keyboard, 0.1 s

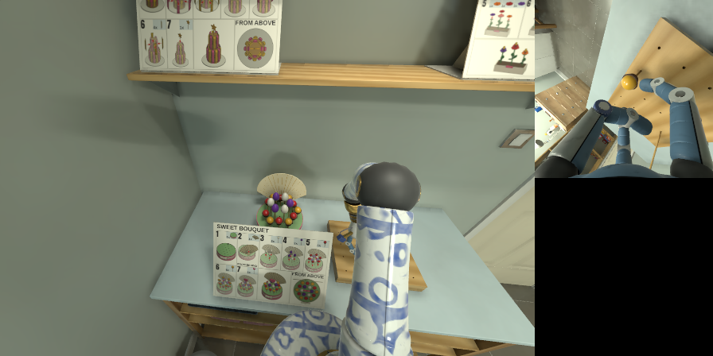R 365 670 361, 29 86 -43, 17 39 90, 48, tips 0 28 103, 29 17 147, -30 17 147. Base. Camera 1628, 0 64 77, 100 0 0

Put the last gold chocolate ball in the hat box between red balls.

> d2 f7 s3 x1
